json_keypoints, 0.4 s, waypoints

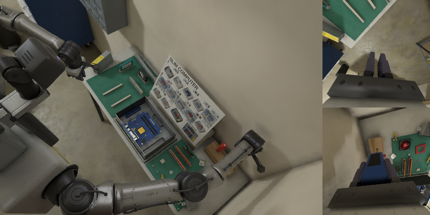R 624 -595 239, -4 -15 -99, -97 24 1, 42. L 390 231 325, 0 0 -100, -91 -41 0, 12. Base. Camera 136 -412 1254, 38 23 -90, 65 -76 8
{"right": {"points": [628.7, -577.7, 357.8, 653.6, -602.5, 239.0, 593.6, -587.8, 239.4]}, "left": {"points": [390.2, 231.3, 444.6, 375.5, 224.3, 324.7, 404.7, 237.4, 324.6]}, "base": [0.0, 0.0, 0.000]}

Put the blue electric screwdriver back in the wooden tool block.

{"right": {"points": [629.7, -576.6, 349.8, 649.8, -600.2, 231.0, 599.4, -588.1, 231.4]}, "left": {"points": [390.3, 231.3, 444.6, 375.7, 224.2, 324.7, 404.8, 237.3, 324.6]}}
